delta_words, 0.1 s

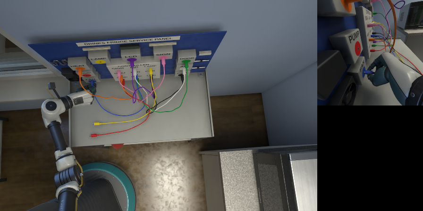R -319 1181 309, 18 70 69, 98 -16 -10, 0, tips 9 40 122, 16 59 126, 7 45 63, -10 43 56, -22 42 51. Base. Camera 1270, 0 98 18, 100 0 0

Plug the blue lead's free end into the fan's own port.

R left 1 down 4 away 6 tipaway 0t513530485i508461477m500500500r500500500l500500500 B500500500
